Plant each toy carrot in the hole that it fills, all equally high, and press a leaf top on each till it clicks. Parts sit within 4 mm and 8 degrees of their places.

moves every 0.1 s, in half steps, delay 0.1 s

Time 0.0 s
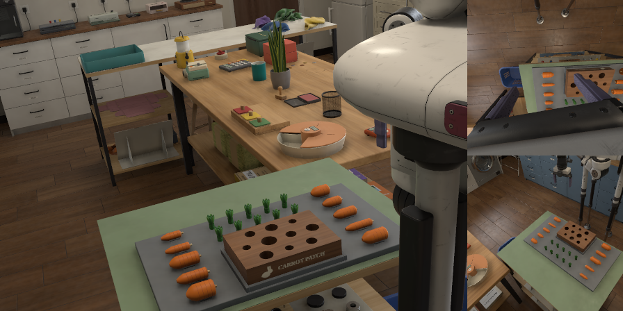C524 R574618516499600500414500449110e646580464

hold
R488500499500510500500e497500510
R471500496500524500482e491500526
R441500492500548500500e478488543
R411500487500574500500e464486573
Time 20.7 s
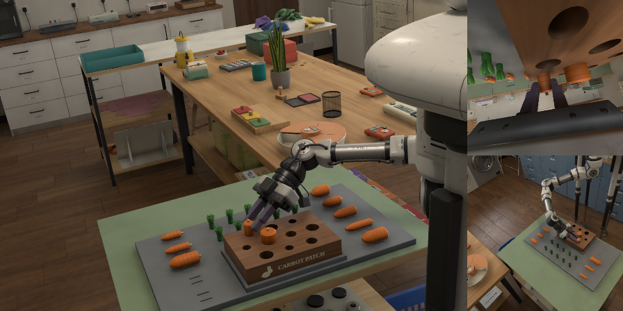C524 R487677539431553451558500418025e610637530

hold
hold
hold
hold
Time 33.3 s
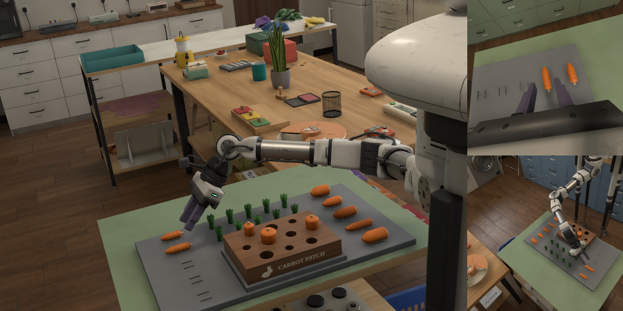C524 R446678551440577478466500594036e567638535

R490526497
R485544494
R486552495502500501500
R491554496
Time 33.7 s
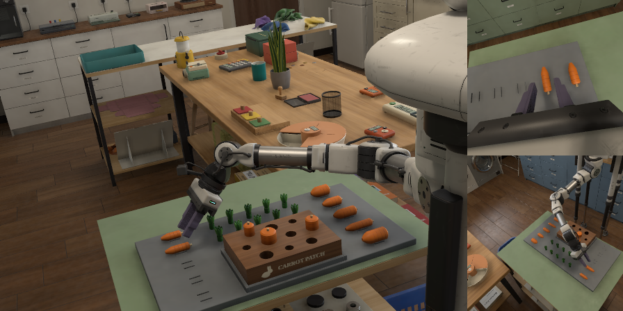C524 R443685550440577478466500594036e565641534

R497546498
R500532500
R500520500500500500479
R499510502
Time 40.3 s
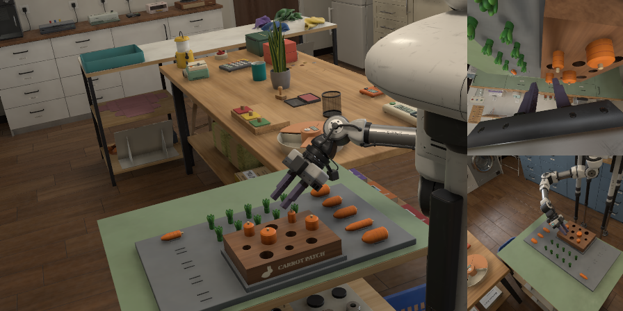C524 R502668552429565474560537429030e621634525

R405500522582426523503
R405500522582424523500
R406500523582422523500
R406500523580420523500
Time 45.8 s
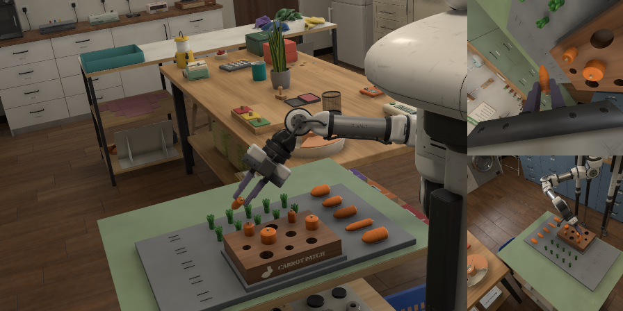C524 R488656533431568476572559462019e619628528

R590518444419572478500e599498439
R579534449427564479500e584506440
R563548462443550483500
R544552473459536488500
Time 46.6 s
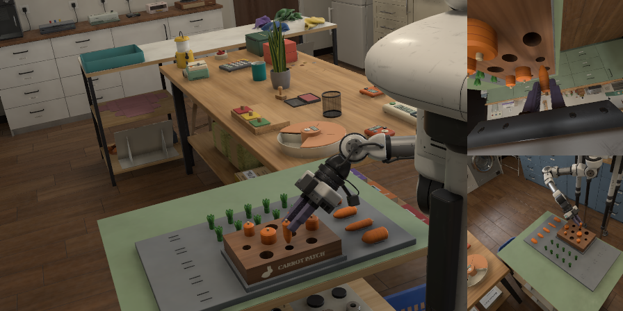C524 R509668519428564473535500406019e640629512

hold
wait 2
R500504500
R500512500
R500520500
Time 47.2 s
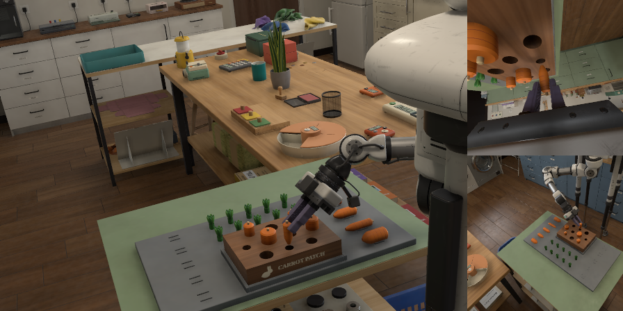C524 R510668519428564474535500406019e640630512

R502526501
R500528500
R500528500
R500526500
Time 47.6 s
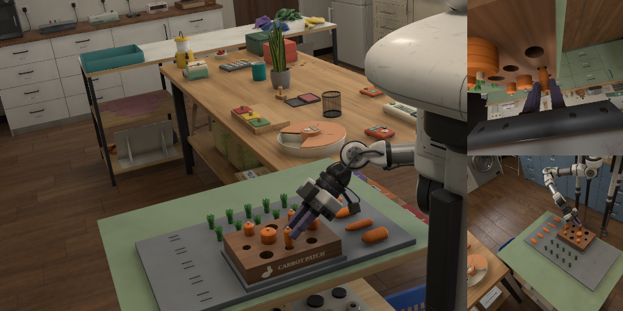C524 R510674520428564473535500406019e640632512

R500520500501500498511
R500514500
hold
hold
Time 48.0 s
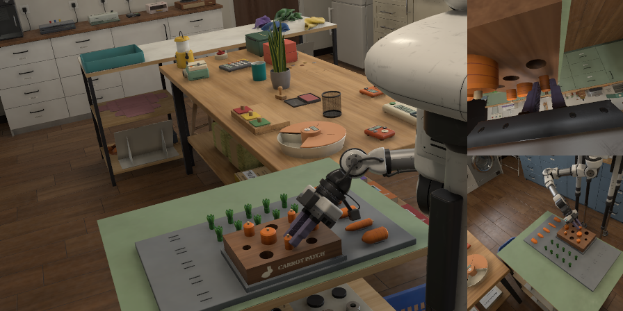C524 R510677520428565474535500406030e639633512

R500500500
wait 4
R503490502505496504500
R509478504511490505500
R523466509525478510500e517506480
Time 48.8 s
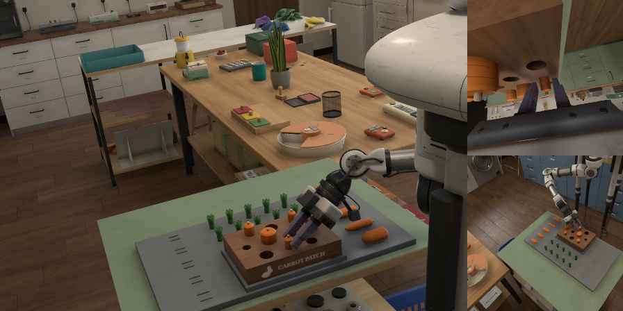C524 R510676520428564474536503407030e640633511

R538464513539466514500e525514469
R553474519555450520500e532530456
R563488522567438524500e529542450
R570496526576430528500
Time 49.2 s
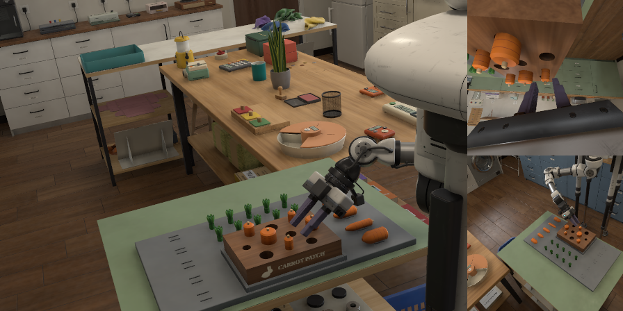C524 R519670523428564474557534425030e646638503

R574498527582426530506
R576500528584424531500
R576502528584424531511
R575502530584424531500
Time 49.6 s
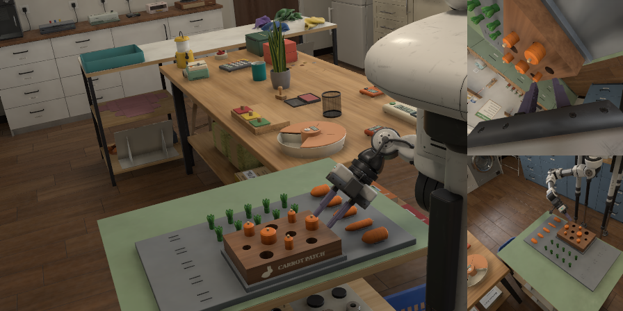C524 R534670528428564474568572491031e650647491

R576500531584424531507e503546455
R576500528582424530500e498544462
R576500528582424530500
R576500528584424531500
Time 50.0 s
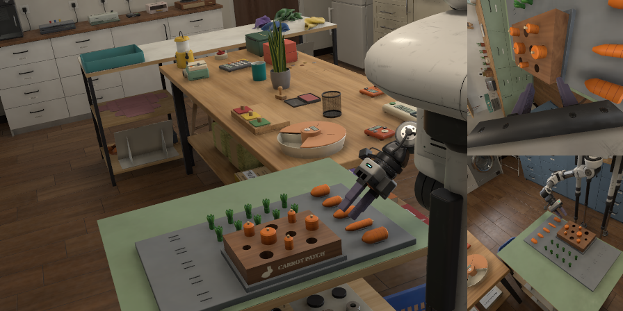C524 R549670534428564474538568563045e650656483

R576502528582426530500
R570510526576432528500
R562518523567440524500
R546530519553452519500
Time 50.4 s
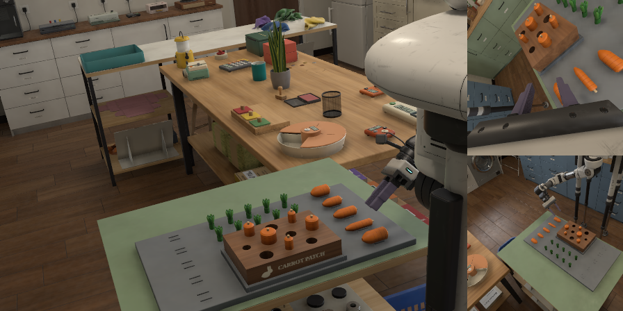C524 R564671539428564474487525596045e649662479

R532536514538466513500
R517530507521480508500
R508516503
R503506500503498500500
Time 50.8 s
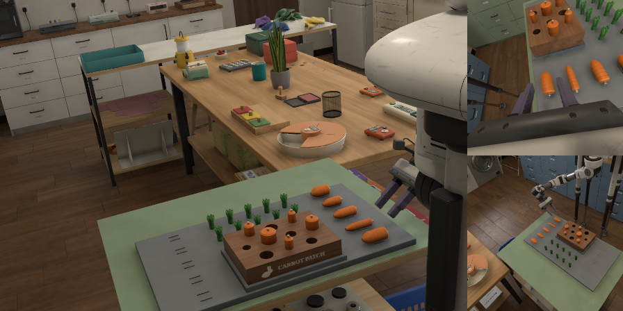C524 R570677541428564474466500594045e647665477

hold
hold
hold
hold
R494512498
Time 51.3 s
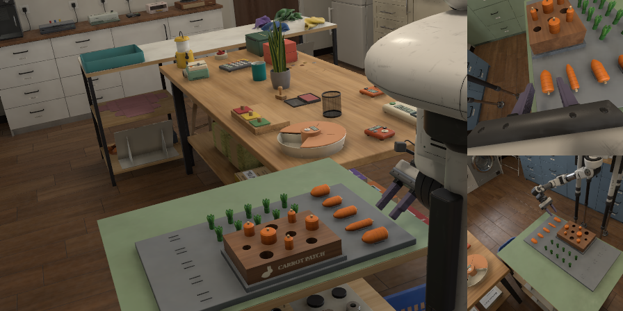C524 R570678541428564474466500594045e648665477

R489526495
R484542491
R484548491
R489550495
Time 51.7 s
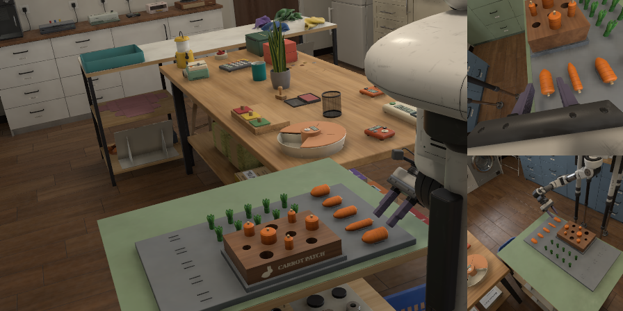C524 R568685540428564474466500594045e646669475

R497546498
R500534500
R500520500500498500481
R500508500
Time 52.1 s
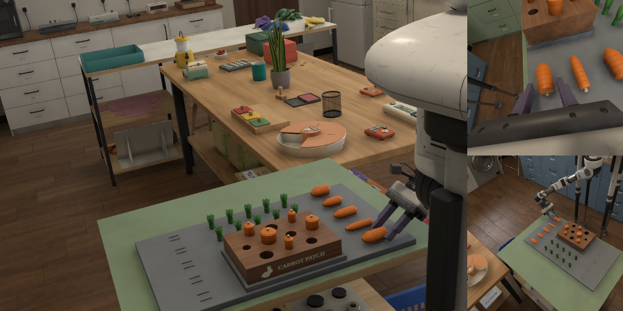C524 R567692539428564473466500594045e644671473

R500504500500500500500
hold
hold
hold
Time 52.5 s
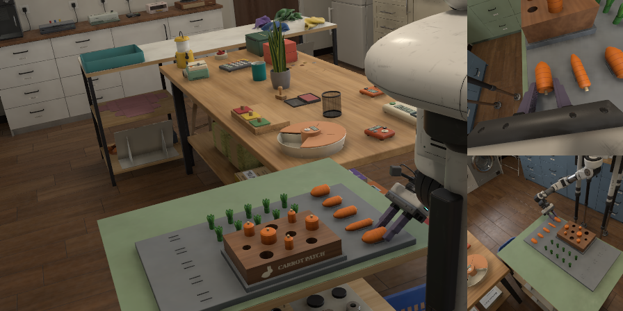C524 R567692539428564473466500594031e644671473

hold
R500500500500500500493
R500500500500500500504
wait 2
R500486500
R500468500
R498438499498502499500
R492412497495504496500
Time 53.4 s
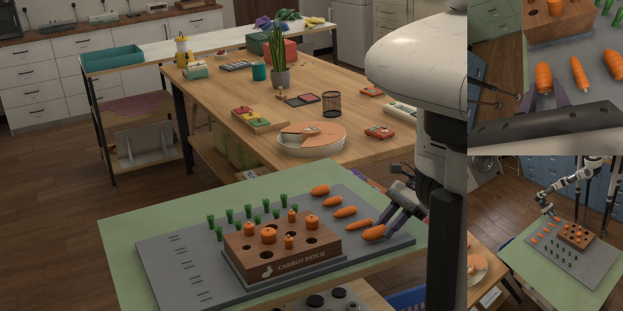C524 R567688539428564474466500594031e645669474

R477392491481514491500
R457388484466526482500
R433398476447542471500
R414416469433554463500
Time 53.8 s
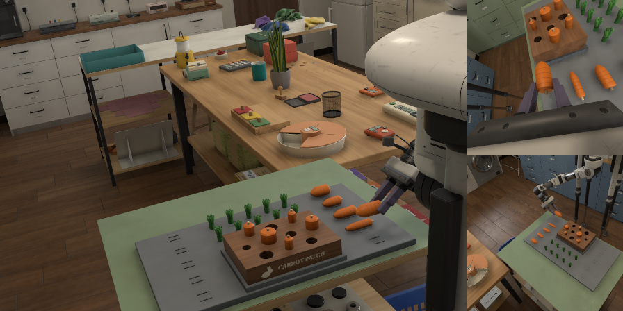C524 R561667537431567472479518596031e650656485

R403448464425566457500
R397476462422570451500
R395494461422574448500
R395498461426576446500
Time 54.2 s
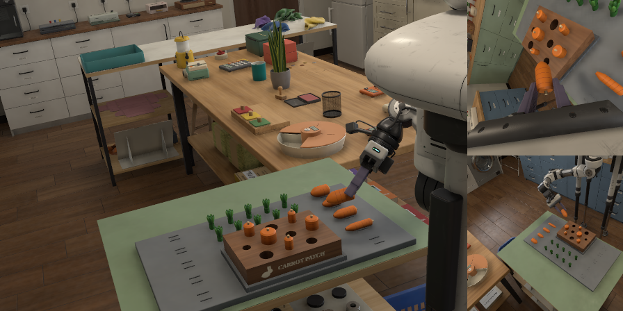C524 R542658530439571465531562572031e647638501

R397500462428578443500
R396500463431578442500
R394502465432578440500e413414585
R396504463436578438500
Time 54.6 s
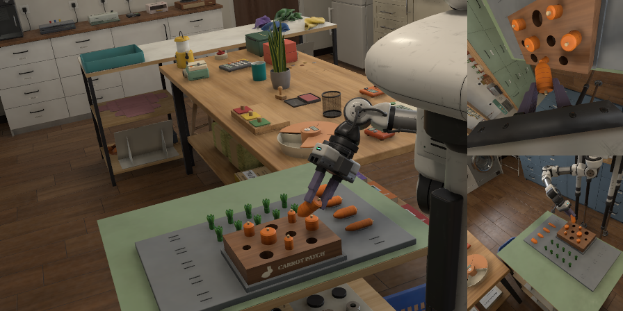C524 R520657523448574459579560508031e634620519

R400512464440576439500
R409522468448572442500
R428534477460558453500
R447538484472542464500
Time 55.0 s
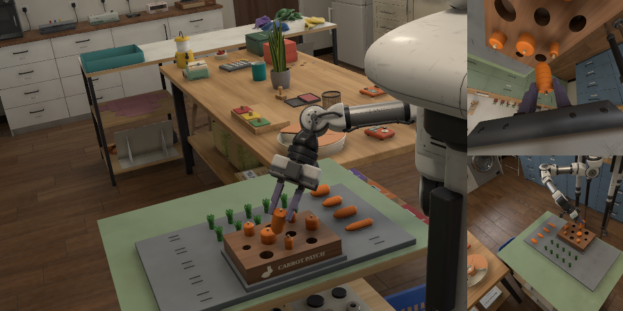C524 R501660516457576452585516449031e614606531

R471530492484524481500
R488518496494512491500
hold
hold
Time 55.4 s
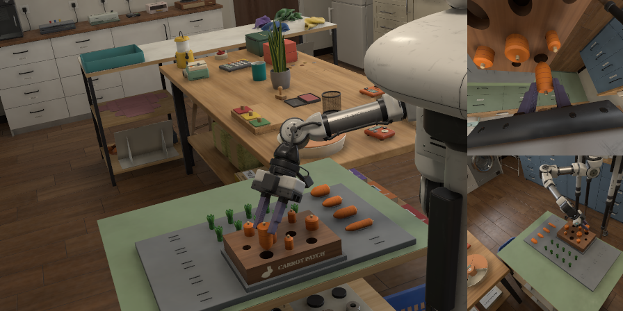C524 R495665514459577451577500436031e608605533

hold
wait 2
R498506499499500502500
R497514498
R497526498499500502500
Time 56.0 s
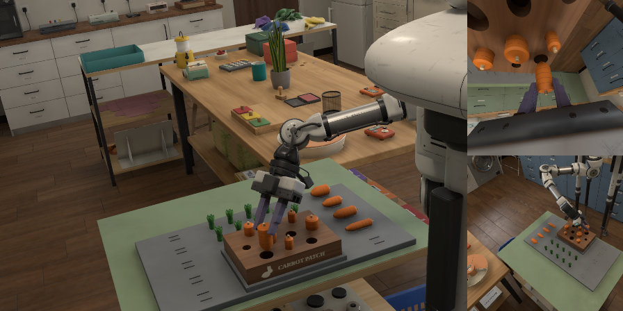C524 R495666514458576451577500436031e608606533

R498532499e499524502
R498536499
R500534500
R500528500
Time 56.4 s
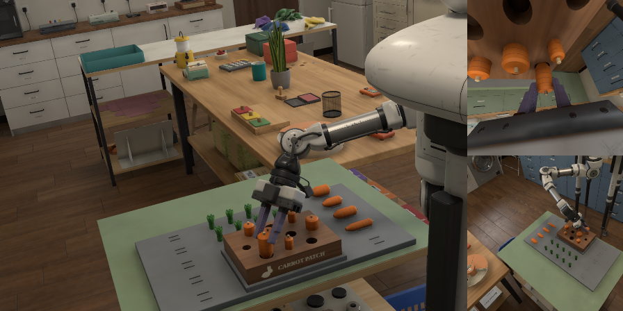C524 R495673513458576450577500436031e608610533

R500528500502500501511
R500518500
R500510500
hold
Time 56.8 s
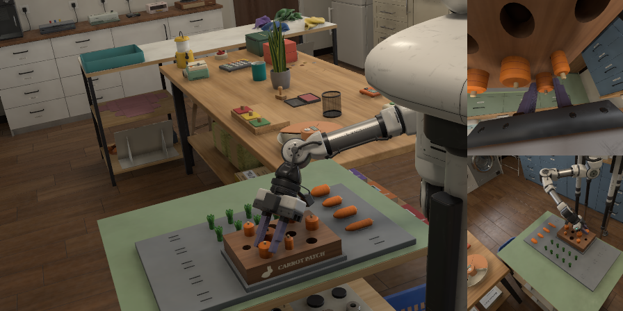C524 R494677513458576451577501436042e608612534

hold
hold
hold
hold
R500488500
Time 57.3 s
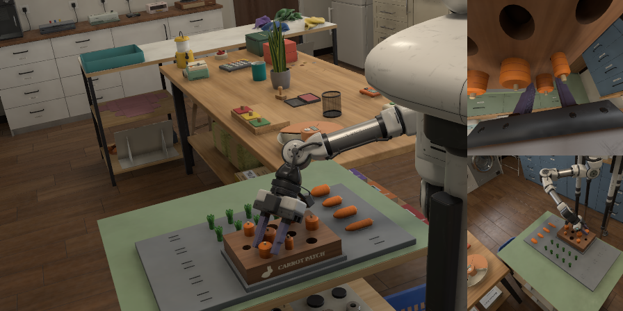C524 R495677513458576451577501436042e608612534

R502474501
R508456506504494505500
R519446511509486511500
R538450523520472524500
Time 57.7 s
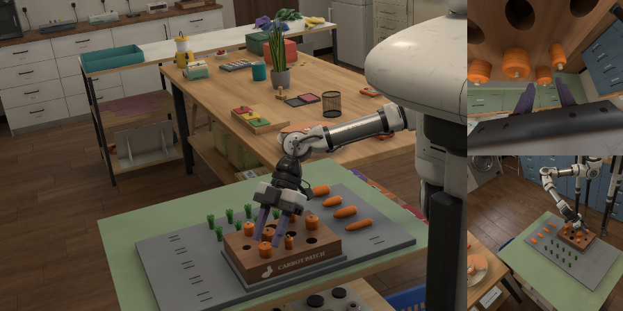C524 R496670514457576451579506439042e610609532

R556464536530458537497
R576482548543442549500
R588494556553432556500
R597502561559428558500
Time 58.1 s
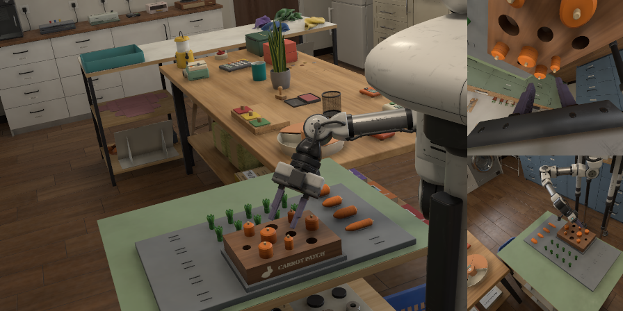C524 R511665523450575456587544478039e627618524

R598502562562426558496
R598502562566426556500
R597502564569426555500
R597502564570428554500
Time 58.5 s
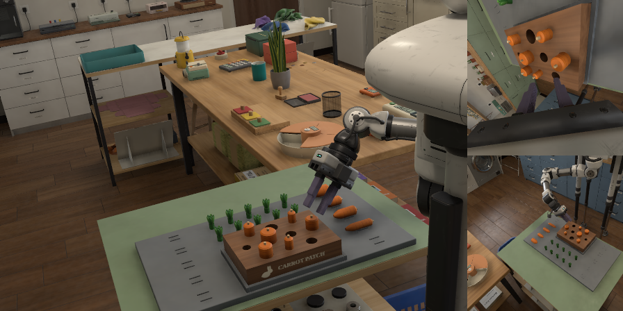C524 R531665536442572463558569543035e641634510

R599502565571428552500
R599504565575430550500
R597510564576432548500
R591528559573438543500
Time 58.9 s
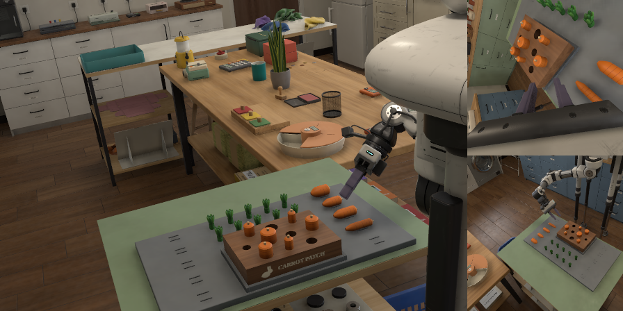C524 R551666548433568469503544590035e646648498

R581548552567444537500
R562556540553456529500
R543552529539470518500
R523536517521484508500
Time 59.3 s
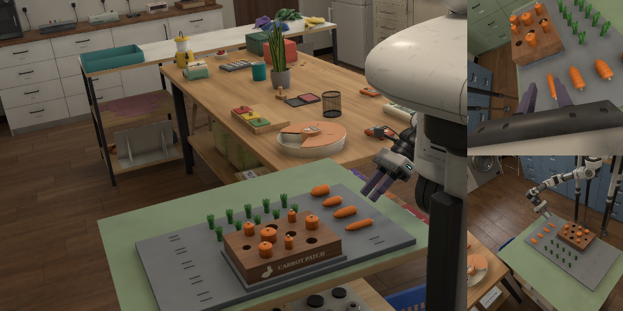C524 R565676557428564473469505595035e645658492

R510518507509492504500
R500506503
hold
R500500500
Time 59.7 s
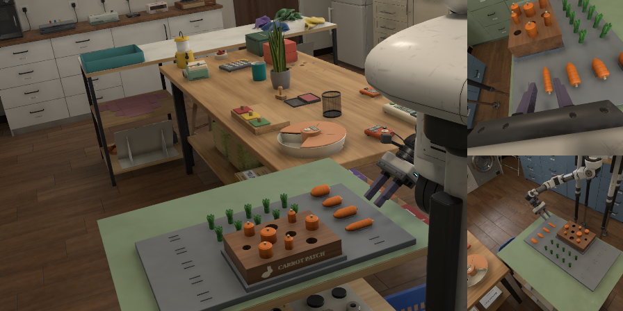C524 R566678557428564473465500594035e644659492

hold
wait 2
R494512498
R488524496
R482540494
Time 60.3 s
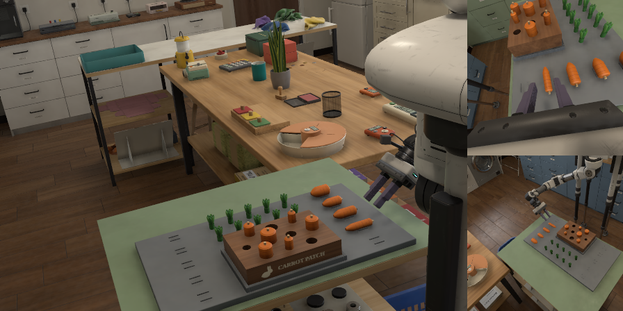C524 R565681557428564473465500594035e644660492

R480548493
R488550493
R497544498
R500532500
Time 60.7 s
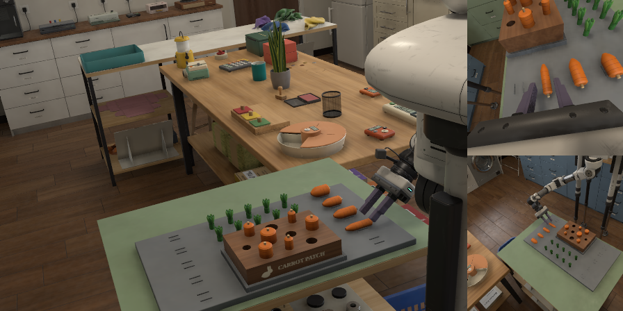C524 R562690556428564473465500594035e642665490

R500520500501500498480
R500510500
hold
hold
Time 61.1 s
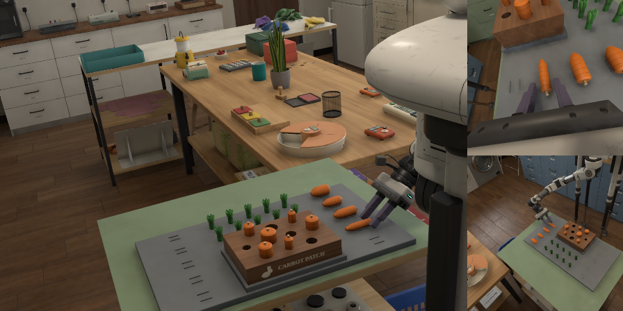C524 R562693556428564474465500594026e641665490

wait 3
R500500500500500500493
R500500500500500500504
hold
hold
R500486500
R500466500
R498430499498502499500
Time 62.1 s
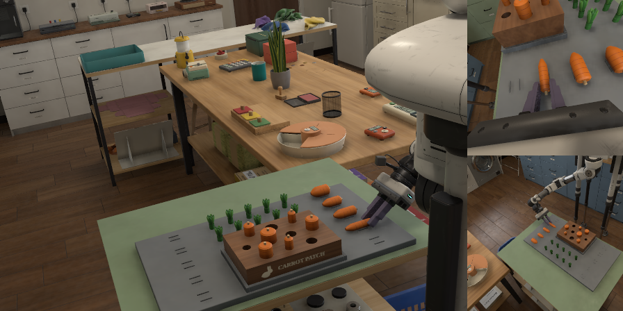C524 R562691556428565474465500594019e642664490

R492400497494506498500
R479380492485514494500
R462378484471526489500
R440390476453544480500
